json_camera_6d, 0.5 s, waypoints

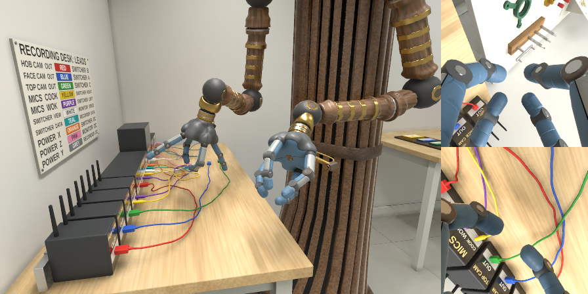R -113 70 937, -34 91 26, 40 39 -83, 36, tips 0 -31 164, 145 0 158, 0 24 163, -146 0 158. L 127 103 612, -45 70 -55, 72 -9 -69, 38, tips 0 30 179, 27 0 179, 0 -27 179, -27 0 178. Base. Camera 436, -3 -97 -25
{"right": {"position": [-0.113, 0.070, 0.937], "rotation": [0.851, 0.172, 0.495, 0.403, 0.389, -0.828], "gripper": 0.036, "thumb": [0.000, -0.031, 0.164], "index": [0.145, 0.000, 0.158], "middle": [0.000, 0.024, 0.163], "ring": [-0.146, 0.000, 0.158]}, "left": {"position": [0.127, 0.103, 0.612], "rotation": [0.537, 0.706, 0.461, 0.715, -0.092, -0.693], "gripper": 0.038, "thumb": [0.000, 0.030, 0.179], "index": [0.027, 0.000, 0.179], "middle": [0.000, -0.027, 0.179], "ring": [-0.027, 0.000, 0.178]}, "base": [0.000, 0.000, 0.000]}

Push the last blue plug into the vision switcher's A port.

{"right": {"position": [-0.108, 0.076, 0.951], "rotation": [0.968, 0.203, 0.144, 0.079, 0.298, -0.951], "gripper": 0.032, "thumb": [0.000, -0.026, 0.163], "index": [0.146, 0.000, 0.158], "middle": [0.000, 0.026, 0.163], "ring": [-0.146, 0.000, 0.157]}, "left": {"position": [0.112, 0.093, 0.635], "rotation": [0.566, 0.816, 0.115, 0.520, -0.245, -0.818], "gripper": 0.038, "thumb": [0.000, 0.029, 0.179], "index": [0.029, 0.000, 0.179], "middle": [0.000, -0.029, 0.179], "ring": [-0.029, 0.000, 0.179]}, "base": [0.000, 0.000, 0.000]}
